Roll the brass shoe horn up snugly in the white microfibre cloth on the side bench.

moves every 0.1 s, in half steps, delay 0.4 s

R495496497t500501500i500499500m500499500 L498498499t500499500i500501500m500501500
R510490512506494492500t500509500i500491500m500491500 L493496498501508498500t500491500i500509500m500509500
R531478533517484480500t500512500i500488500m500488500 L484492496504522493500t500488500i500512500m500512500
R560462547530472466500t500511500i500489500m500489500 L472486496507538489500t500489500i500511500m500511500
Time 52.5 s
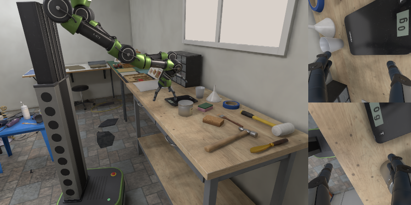C521 R513613560500600500600500508126t500425646i512574647m488574647e456531526 L540607616548588504412548493126t500575645i512426647m488426647e442544608

R590442551541460456500t500510499i500490499m500490499 L458480494511550486500t500489500i500511500m500511500
R611430521547456455500t500511500i500489500m500489500 L448474493513558486500t500489500i500511500m500511500
R621426479547456455500t500511500i500489500m500489500 L436472490515562487500t500489500i500511500m500511500
R616432428541464461500t500512500i500488500m500488500 L430468487518564490500t500489500i500511500m500511500
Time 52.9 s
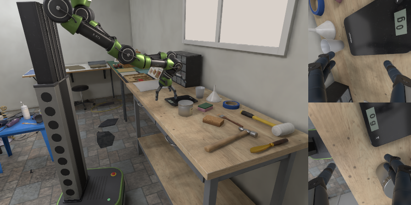C521 R516612564506600505599494513111t500435646i512563647m488563647e455531526 L539606616550587501413550500112t500565646i512436647m488436647e440546608

R603442390534472467500t500511500i500489500m500489500 L421466486521564492500t500489500i500511500m500511500
R586452366527478473500t500511500i500489500m500489500 L414462484521562494500t500489500i500511500m500511500
R567460353524484476500t500511500i500488500m500488500 L408462484522562496500t500489500i500511500m500511500
R551466343518488478500t500512500i500488500m500488500 L403462481520562498500t500489500i500512500m500512500
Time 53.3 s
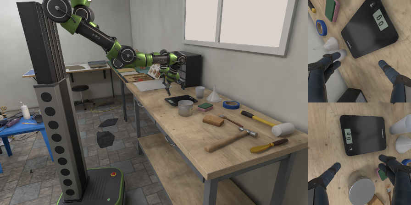C521 R535600567525590535588464531086t500448646i512551647m488551647e456532522 L530602615555583490423555532087t500553646i512449647m488449647e429554607

R538472339515490481500t500504499i500497499m500497499 L400462480521564500500t500488500i500512500m500512500
R526476336511490482500t500514497i500489498m500489498 L400464480521564500500t500488500i500512500m500512500
R518480334509492483500t500503500i500498500m500498500 L402466479521564502500t500487500i500513500m500513500
R507484333506494484500t500513497i500490498m500490498 L404468478522562504500t500494500i500505500m500505500
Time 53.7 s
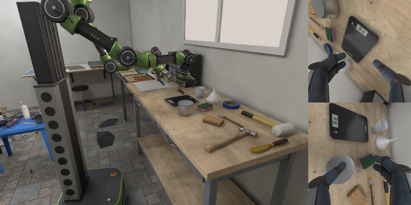C521 R551592546533578553577445534059t500461646i512537647m488537647e460532508 L516596612552583480443552564061t500539646i512462647m488462647e415562606

R496486332504494484500t500500501i500500501m500500501 L405470476520562504500t500490497i500508498m500508498
R484490334500494485500t500497501i500501501m500501501 L410472477520564504500t500495500i500505500m500505500
R476492334498492486500 L415474479518564505500t500491497i500507498m500507498
R468494336495492485500 L419476480520564504500t500482492i500514495m500514495
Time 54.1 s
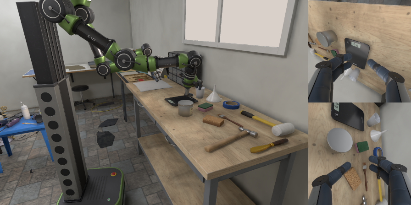C521 R556588518537570560568435533041t500471645i512530646m488530646e461534493 L499590608543586472471542586032t500525646i512476647m488476647e401566604

R460496337492490486500 L424478483521564506500t500496499i500503499m500503499
R451500341488490487500 L430482483521564506500t500493498i500506499m500506499
R443502344484488488500 L437484485518564505500t500511505i500493503m500493503
R436506348478484490500 L442486488518562505500
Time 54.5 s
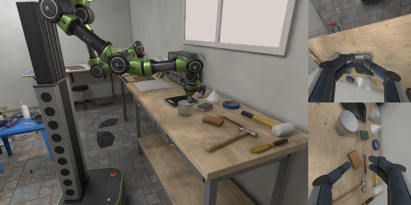C521 R555587493540567562562430535042t500470645i512529647m488529647e458536480 L486586604531590470500532595020t500518645i512481646m488481646e390568603

R428506350472482491500 L445486491520562504500
R424508356461476495500 L452486491520562504500
R422508363449468498500 L456488492521564502500
R431500379438462502500 L463490494521564500500
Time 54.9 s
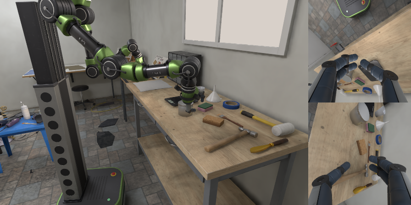C521 R548587465542567561554427543043t500469645i512530647m488530647e453538469 L474583601517594472535521591005t500510642i512488645m488488645e382569603

R444492402429456506500 L467492495521564500500
R467476431424456510500 L474490495521562500500
R487462456422454513500 L480490496521562500500
R504452478428460511500 L486492496520556498500
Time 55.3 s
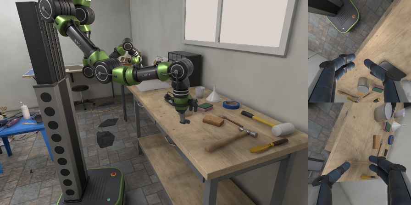C521 R534589437536579550542439567043t500469645i512530647m488530647e446541462 L464580599504598481569511572020t500519645i512482646m488482646e377569603

R511450495438466510500 L491494497516548497500
R511462503456478507500 L493496498512532497500
R506476505476488503500
L496498501502506499500
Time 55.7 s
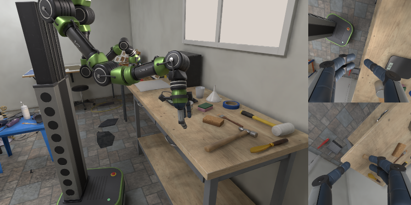C521 R528586423522596520522476594044t500469645i512530647m488530647e444545465 L460579598499600493590504542020t500519645i512482646m488482646e372569604

hold
R499498502
hold
hold
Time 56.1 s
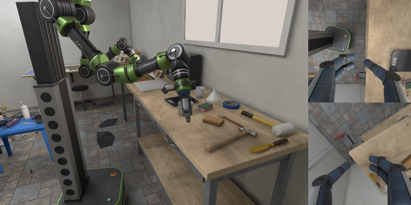C521 R530580422517599499510499599044t500469645i512530647m488530647e444547471 L459578598500600500597500526020t500519645i512482646m488482646e370569604

hold
R497496503 L495500504
R495496504
R495496504
hold
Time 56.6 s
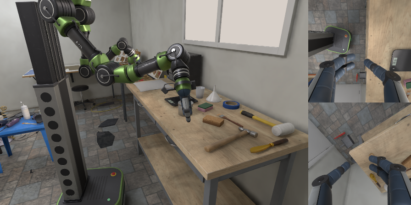C521 R530580422517599498510500600044t500469645i512530647m488530647e444547471 L459578598500600500597500525020t500519645i512482646m488482646e370569604

hold
hold
B501498502
B504492507
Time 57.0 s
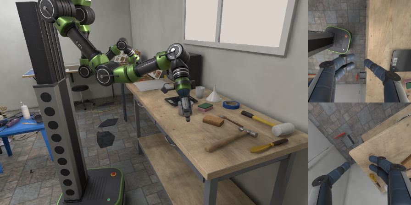C521 R530580423517599498510500600044t500469645i512530647m488530647e444547471 L459578598500600500597500525020t500519645i512482646m488482646e369569604

B509482514
B514472522
B519464529
B523456535
B527450540
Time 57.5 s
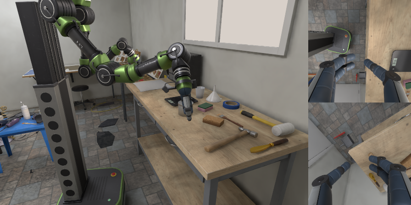C521 R531579424517598498509500600044t500469645i512530647m488530647e445547471 L459578598500600500597500526020t500519645i512482646m488482646e370569603

B530445544
R498498501 B532441547
B533439549
B533439550
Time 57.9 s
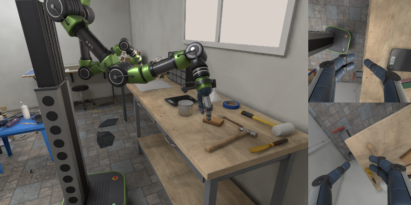C521 R553580424517598500500500600044t500469645i512530647m488530647e460547464 L464578591500600500594500535020t500519645i512482646m488482646e374569590

B533440549
B531442547
B529446544
B526451540
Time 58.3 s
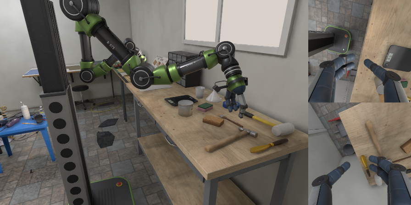C521 R580580427517599502488500599044t500469645i512530647m488530647e486547455 L472578582500600500589500546020t500519645i512482646m488482646e384569568

B523457535
B518465528
B513474521
B509483514
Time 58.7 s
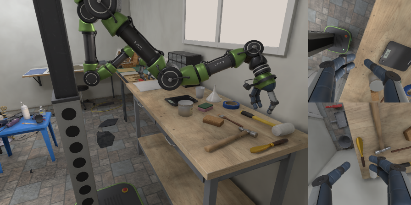C521 R614580436516599505473500596044t500469645i512530647m488530647e513547450 L483578573499600500581500559020t500519645i512482646m488482646e396569548

B504492507
hold
hold
hold
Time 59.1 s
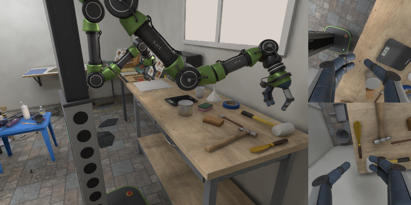C521 R629580442516599506466500594044t500469645i512530647m488530647e530547449 L489578569499600500576500565020t500519645i512482646m488482646e405569536

hold
hold
hold
hold
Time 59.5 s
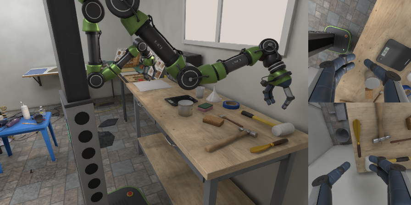C521 R630579444516598506465500594044t500469645i512530647m488530647e532547449 L489578569500600500576500566020t500519645i512482646m488482646e406569535

hold
hold
R496500501 L496502501
R498510501e502510501 L498512501e504514501
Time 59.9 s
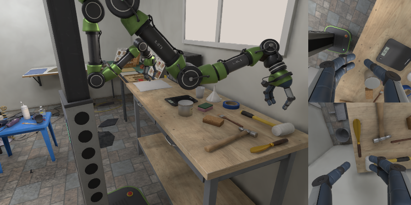C521 R631580443516599506465500594044t500469645i512530647m488530647e532547449 L490578569500600500576500565020t500519645i512482646m488482646e406569535

R498528501e502528501 L498528501e504530501
R498546501e502544501 L498546501e502546499
R498560501e500552500 L498560501e498552499
R498560501e500554500 L498562501e496552499
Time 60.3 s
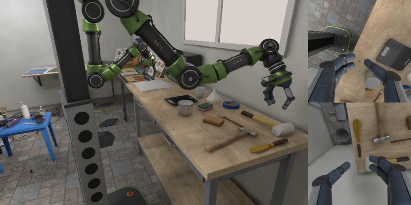C521 R631580444516599506465500594044t500469645i512530647m488530647e532547449 L489578569500600500576500565020t500519645i512482646m488482646e406569535

R496556499e500552500 L496558499e498552499
R496552499e500552500 L496554499e500552500
R496550499e502552499 L496552501e502554501
R496552501e502552501 L498554501e502554501
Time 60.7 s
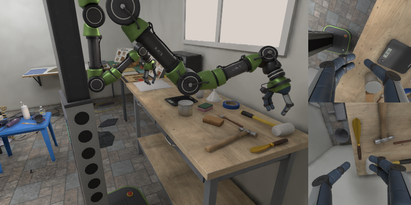C521 R631588444516599506465500594044t500469645i512530647m488530647e532553449 L489587569499600500576500566020t500519645i512482646m488482646e406575535

R498548501e502552501 L498550501e504554501
R498548501e502552501 L498550501e504554501
R498542501e504550501 L498544501e507554502
R496530501e504542501 L498532501e511548503
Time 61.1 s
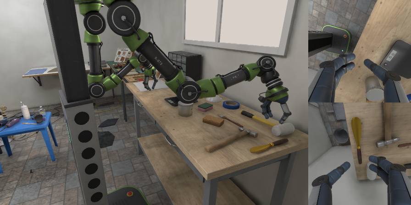C521 R631598443516599506465500594044t500469645i512530647m488530647e532562449 L489596569500600500576500565020t500519645i512482646m488482646e405583535

hold
hold
hold
hold
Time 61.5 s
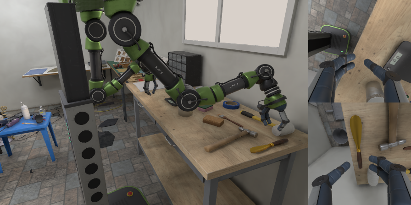C521 R631606443516599506465500594044t500469645i512530647m488530647e532571449 L489605569500600500576500565020t500519645i512482646m488482646e405593535

hold
R514524504497500505500t500502500i500498500m500498500
R532548509495500512500t500508499i500494499m500494499
R546572514493498519500t500503499i500497499m500497499
R550580514492498521500t500501500i500499500m500499500
